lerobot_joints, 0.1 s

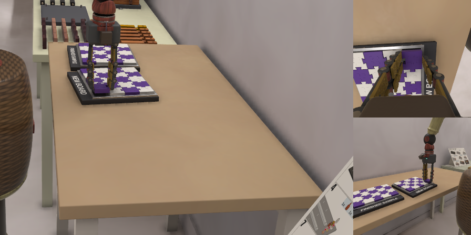R joints -13 -1 45 113 0 24 102, 407 87 59, 0 0 -100, -100 -1 0, 44. Torso joints 272. Base. Camera 59 -1533 659, 32 86 -39, 95 -31 9
{"j1.pos": -12.8, "j2.pos": -0.9, "j3.pos": 44.6, "j4.pos": 112.7, "j5.pos": 0.1, "j6.pos": 23.6, "j7.pos": 102.2, "grip.pos": 34, "t1.pos": 272.5, "forward.pos": 0.0, "left.pos": 0.0, "turn_left.pos": 0.0}

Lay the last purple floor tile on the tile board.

{"j1.pos": -12.8, "j2.pos": -0.4, "j3.pos": 44.9, "j4.pos": 112.5, "j5.pos": 0.1, "j6.pos": 23.1, "j7.pos": 102.2, "grip.pos": 30, "t1.pos": 272.5, "forward.pos": 0.1, "left.pos": -0.1, "turn_left.pos": 0.0}
